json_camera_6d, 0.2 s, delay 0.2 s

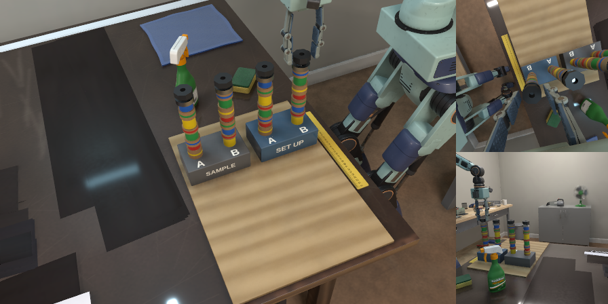R 174 -236 937, 8 68 73, -95 27 -15, 55. Camera 834, -8 -67 -74
{"arm": {"position": [0.174, -0.236, 0.937], "rotation": [0.300, 0.684, -0.665, -0.951, 0.271, -0.150], "gripper": 0.055}}

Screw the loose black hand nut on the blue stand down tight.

{"arm": {"position": [0.173, -0.237, 0.938], "rotation": [0.908, 0.253, -0.335, -0.412, 0.687, -0.598], "gripper": 0.055}}
